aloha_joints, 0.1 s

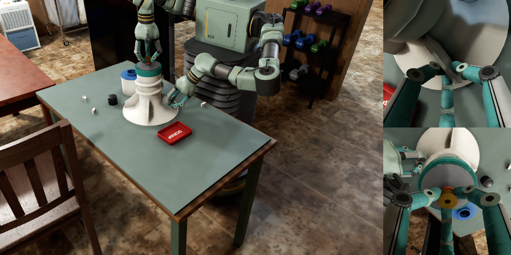R joints 116 28 -99 98 -102 110 -71, 478 -113 1011, 0 0 -100, 24 -97 0, 21, tips 0 -18 145, 16 10 146, -16 8 145. L joints 79 27 -97 126 -154 74 -57, 433 -34 803, 33 -47 -81, -82 -57 0, 0, tips 0 14 145, 5 -2 145, -4 -2 145. Torso joints 269. Base. Camera 1353 663 1550, -67 -43 -61, -56 83 3
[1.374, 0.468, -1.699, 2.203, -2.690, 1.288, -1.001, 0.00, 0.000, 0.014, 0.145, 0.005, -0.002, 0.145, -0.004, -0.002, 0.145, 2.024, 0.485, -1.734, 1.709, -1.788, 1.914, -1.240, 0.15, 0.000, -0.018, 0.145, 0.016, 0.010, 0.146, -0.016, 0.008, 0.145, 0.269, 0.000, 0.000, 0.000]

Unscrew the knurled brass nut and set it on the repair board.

[1.370, 0.468, -1.704, 2.198, -2.687, 1.286, -1.004, 0.34, 0.000, -0.020, 0.120, -0.033, 0.019, 0.102, 0.034, 0.020, 0.100, 2.052, 0.480, -1.774, 1.704, -1.751, 1.879, -1.876, 0.04, 0.000, 0.003, 0.134, -0.009, -0.008, 0.128, 0.011, -0.001, 0.129, 0.269, 0.000, 0.000, 0.000]
